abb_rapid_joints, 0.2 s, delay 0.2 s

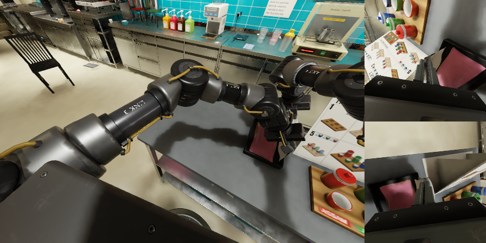R joints 104 2 -144 49 -74 15 -38, 709 -333 145, 17 -53 -83, -18 -85 50, 2. L joints 93 -17 -104 67 -33 3 -7, 524 -294 143, 13 -69 -72, 15 73 -67, 8. Torso joints 780. Base. Head 20 49. Camera 124 26 593, 62 23 -75, 34 -94 0
T_ROB_R: MoveAbsJ [103.5,2.1,-143.9,48.7,-73.6,14.7,-37.9], vmax, fine, tool0;
T_ROB_R: g_MoveTo 1.9;
T_ROB_L: MoveAbsJ [92.7,-16.6,-104.3,67.0,-33.0,2.6,-7.4], vmax, fine, tool0;
T_ROB_L: g_MoveTo 7.9;
Set_torso [780.2];
Set_base [0.0,0.0,0.0];
Set_head [20.0,48.8];

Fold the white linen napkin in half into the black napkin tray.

T_ROB_R: MoveAbsJ [102.0,2.7,-144.4,49.5,-73.0,12.4,-36.9], vmax, fine, tool0;
T_ROB_R: g_MoveTo 1.3;
T_ROB_L: MoveAbsJ [90.0,-17.6,-105.0,65.6,-30.5,1.2,-8.3], vmax, fine, tool0;
T_ROB_L: g_MoveTo 5.3;
